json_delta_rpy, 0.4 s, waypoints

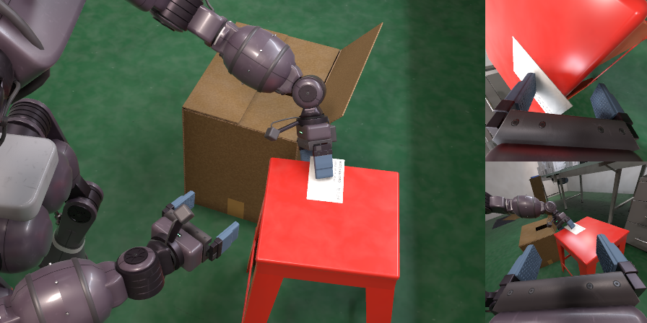R 566 -96 641, 54 84 -7, 84 -54 -2, 94. L 755 238 441, 21 -59 -78, -27 73 -63, 94. Camera 701 -995 1760, -6 68 -73, 99 13 3

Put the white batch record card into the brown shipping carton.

{"right": {"position": {"x": 0.5, "y": 0.2, "z": 0.4}}, "left": {"position": {"x": -24.7, "y": 19.6, "z": -3.9}, "rotation": {"roll": 0.8, "pitch": 0.6, "yaw": -0.2}}}
